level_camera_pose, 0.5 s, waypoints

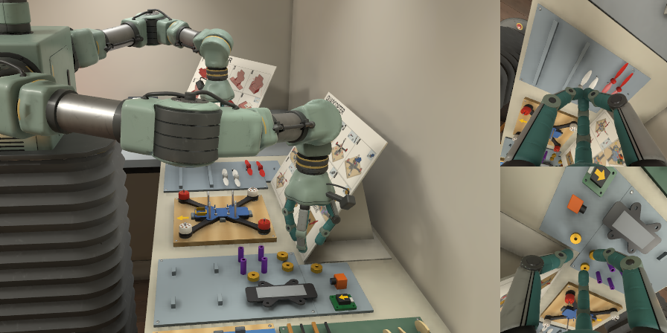R 118 500 879, -1 100 1, -98 -1 -20, 36, tips 0 -27 146, 22 13 147, -22 13 147. L -85 443 1400, 0 100 0, 39 0 92, 0, tips 0 7 147, 6 -4 147, -7 -4 147. Base. Camera 572, 1 37 93, 100 -2 0
R530625470499600501402499480036t500500500i500500500m500500500 L479611600500600500539500592000t500500500i500500500m500500500 B500500500

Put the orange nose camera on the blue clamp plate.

R545630457500600500406500465036i501500500 Lt500496498i495503497m505502497
